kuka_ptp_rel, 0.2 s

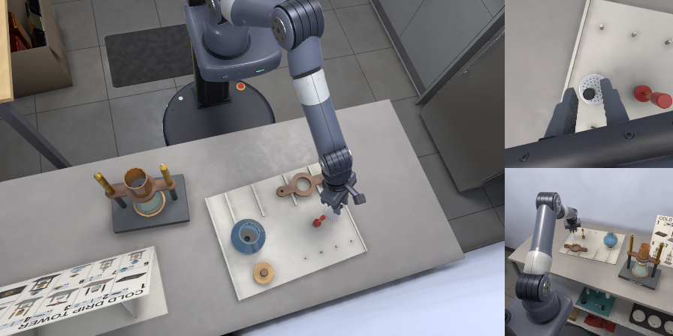R joints -13 62 62 16 34 147, 694 184 86, 35 24 -91, 56 -83 0, 30. Torso joints 545. Base. Camera 878 -243 1103, -33 19 -92, 28 95 9

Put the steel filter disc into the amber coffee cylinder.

PTP_REL {A1 0.01, A2 0.34, A3 -0.07, A4 0.12, A5 -0.26, A6 -0.15}
